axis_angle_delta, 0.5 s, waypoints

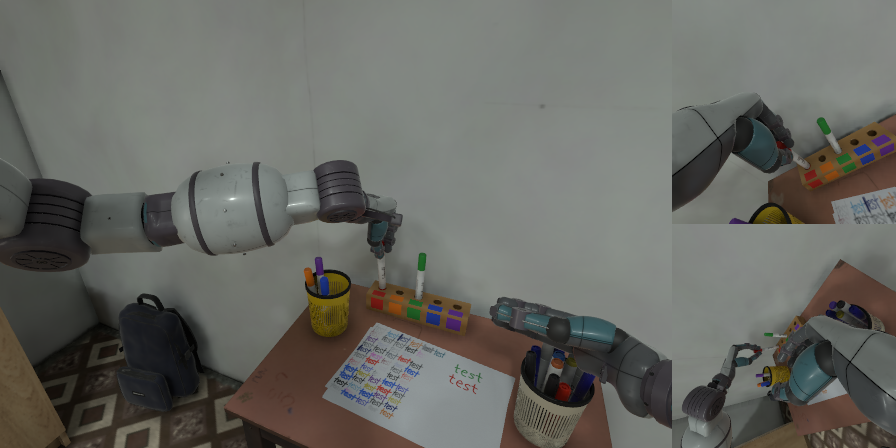R 640 -245 247, -12 99 0, 81 10 -58, 40, tips 22 28 153, 34 88 154, 9 88 154. L 790 58 177, 24 6 -97, -94 -23 -24, 4, tips 22 -44 153, 34 -65 154, 8 -72 155. Base. Camera 182 -328 595, 68 58 -45, 64 -77 -2

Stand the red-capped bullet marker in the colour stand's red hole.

right position: 0.0 0.0 0.1; rotation: -0.01 -0.99 -0.11 0.1; gripper: 4.0; thumb: 0.0 0.0 0.0; index: 0.0 0.0 0.0; middle: 0.0 0.0 0.0
left position: 1.2 0.3 -0.3; rotation: -0.23 0.97 0.00 4.4; gripper: 0.0; thumb: -0.1 -1.1 -0.3; index: -0.1 0.3 -0.1; middle: 0.0 0.9 -0.4
base: 0.0 0.0 0.0
